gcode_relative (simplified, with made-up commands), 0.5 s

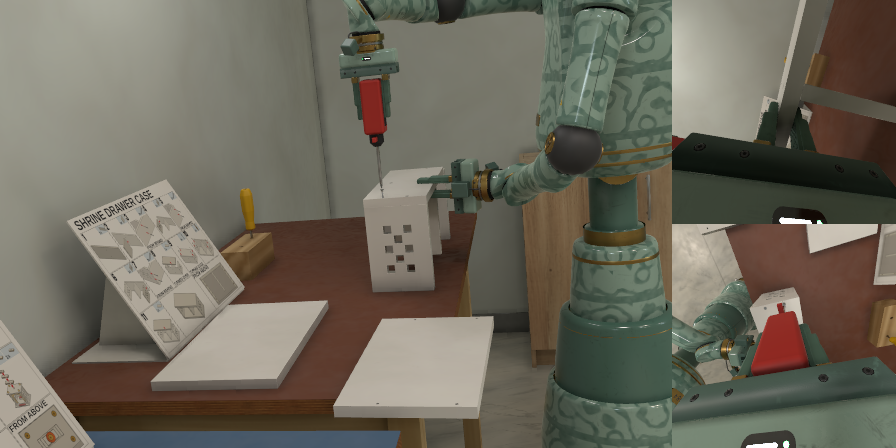R 473 124 1175, 0 0 -100, 100 -7 0, 42. L 394 -11 992, 95 -31 1, 0 -2 -100, 17. Base. Camera 302 1728 1297, 16 -96 -21, -98 -14 -11

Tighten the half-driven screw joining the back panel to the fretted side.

T1 G91 G1 X0.0 Y-0.8 Z-3.7 A0.0 B0.0 C0.0 S31.8
T2 G91 G1 X0.0 Y0.0 Z0.0 A0.0 B0.0 C0.0 S0.0
